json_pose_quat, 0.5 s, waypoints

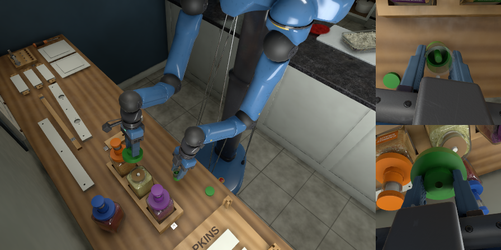R 623 16 1128, 24 11 -96, 10 99 14, 41. L 518 163 1005, 33 -7 -94, -20 -98 0, 36. Base. Camera 807 524 1913, -43 -45 -78, -73 68 1
{"right": {"position": [0.623, 0.016, 1.128], "rotation": [0.118, 0.058, 0.989, 0.063], "gripper": 0.041}, "left": {"position": [0.518, 0.163, 1.005], "rotation": [0.018, 0.980, -0.097, 0.172], "gripper": 0.036}, "base": [0.000, 0.000, 0.000]}

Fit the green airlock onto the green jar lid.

{"right": {"position": [0.651, 0.062, 1.072], "rotation": [0.010, -0.101, 0.995, 0.001], "gripper": 0.026}, "left": {"position": [0.516, 0.164, 1.003], "rotation": [0.017, 0.980, -0.095, 0.172], "gripper": 0.023}}
